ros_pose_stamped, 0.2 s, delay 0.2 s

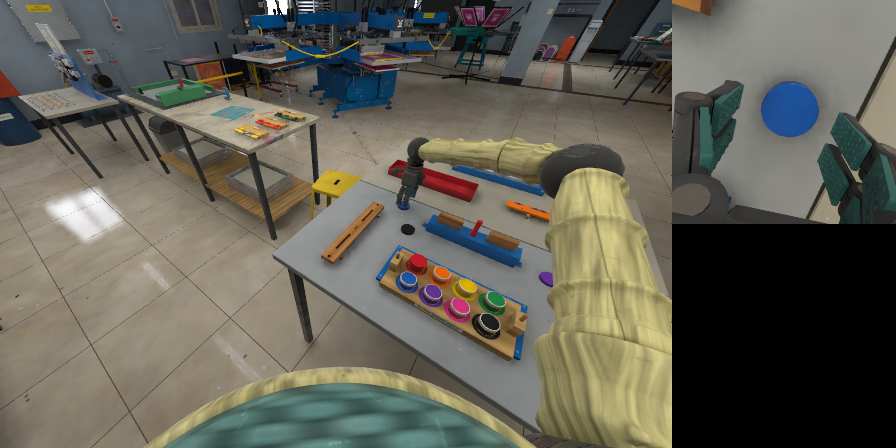R 934 -381 51, 0 1 -100, 76 -65 0, 76. Base. Head -4 43. Camera 133 -7 680, 72 -6 -69, -8 -100 0
pose: {position: {x: 0.9342, y: -0.3812, z: 0.0509}, orientation: {x: -0.907, y: -0.421, z: -0.004, w: 0.003}}
gripper: {position: 0.0763}
base: {forward: 0.0000, left: 0.0000, turn_left: 0.000}
head: {pan: -0.078, tilt: 0.758}

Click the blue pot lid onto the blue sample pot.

pose: {position: {x: 0.9397, y: -0.3818, z: 0.0286}, orientation: {x: -0.907, y: -0.421, z: -0.004, w: 0.002}}
base: {forward: 0.0001, left: 0.0000, turn_left: 0.000}
head: {pan: -0.076, tilt: 0.758}
